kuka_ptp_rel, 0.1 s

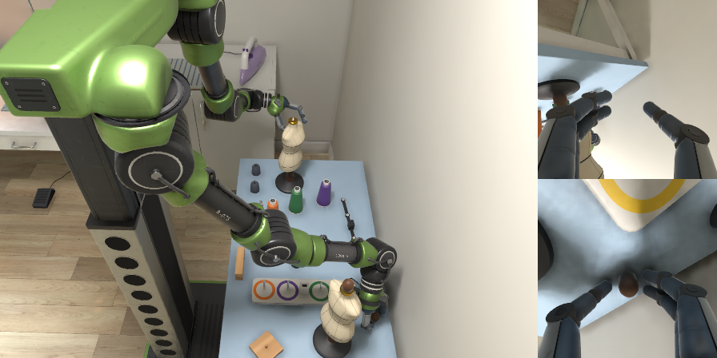R joints -15 25 41 -32 -86 -28, 579 -163 800, 27 -6 -96, 53 84 10, 41, tips 0 -30 145, 12 29 147, -12 29 147. L joints 81 15 49 90 -80 112, 359 573 903, 73 -48 -49, 68 58 46, 43, tips 0 31 145, 12 -29 146, -12 -29 147. Torso joints 778. Base. Camera 281 -705 1977, -2 68 -74, 100 3 0

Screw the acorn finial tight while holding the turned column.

R: PTP_REL {A1 0.00, A2 0.03, A3 -0.06, A4 0.00, A5 0.02, A6 0.01}
R: GRIP(22.4)
R: SET_thumb({thumb_x 0.0, thumb_y 7.0, thumb_z 0.0})
R: SET_index({index_x 0.0, index_y -7.0, index_z 0.0})
R: SET_middle({middle_x 0.0, middle_y -8.0, middle_z 0.0})
L: GRIP(42.3)
